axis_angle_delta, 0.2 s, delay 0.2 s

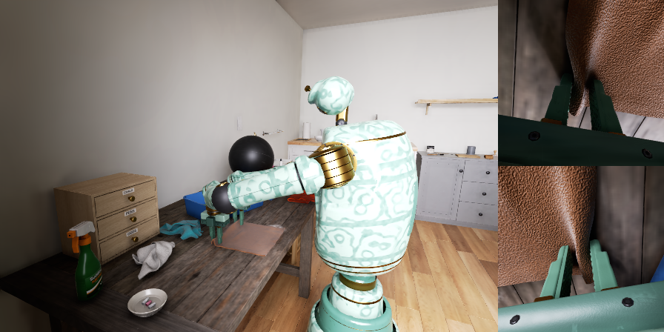R 550 -130 15, -3 -1 -100, 100 4 -3, 21. L 547 78 15, -4 -2 -100, -100 -3 4, 21. Base. Camera -25 981 539, 42 -89 -19, -91 -42 0

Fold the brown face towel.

right position: 0.0 -0.1 -0.4; rotation: -0.72 -0.70 0.00 0.7; gripper: 1.7
left position: 0.0 0.1 -0.2; rotation: -0.09 -1.00 0.00 0.5; gripper: 1.7
base: 0.0 0.0 0.0
